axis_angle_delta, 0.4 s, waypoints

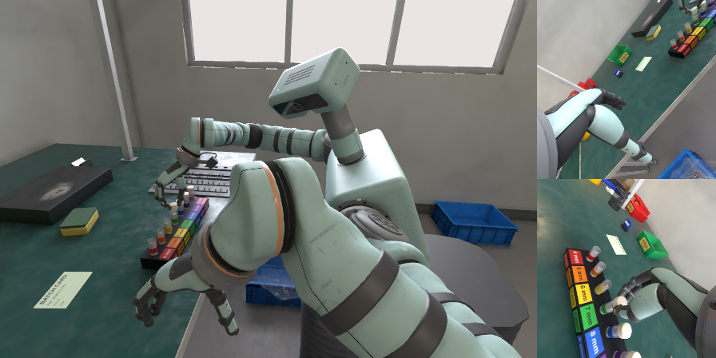R 595 45 94, -1 0 -100, 79 62 0, 13, tips 13 26 105, 20 52 105, 5 52 106. L 355 434 194, 0 0 -100, -100 0 0, 81, tips 13 10 103, 18 -89 104, 3 -90 105. Base. Camera 224 648 494, 17 -88 -44, -98 -19 1

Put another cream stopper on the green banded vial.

right position: 0.2 -0.1 -0.5; rotation: -0.58 -0.82 -0.02 0.5; gripper: 0.0; thumb: 0.1 1.4 -0.4; index: -0.1 -0.6 -0.2; middle: 0.0 -0.8 -0.3
left position: 0.0 0.0 0.0
base: 0.0 0.0 0.0
